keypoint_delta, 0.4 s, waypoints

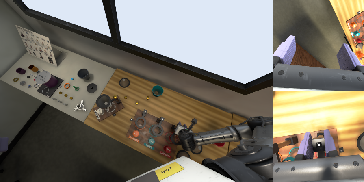R 317 783 40, 23 83 50, 91 -1 -42, 26. L -438 340 -52, 0 100 0, 94 0 34, 94. Base. Head -20 69. Camera 962, 0 93 36, 100 0 0

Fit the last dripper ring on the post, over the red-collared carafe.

R501516499521499492475499513 L500500500 B500500500 E501500
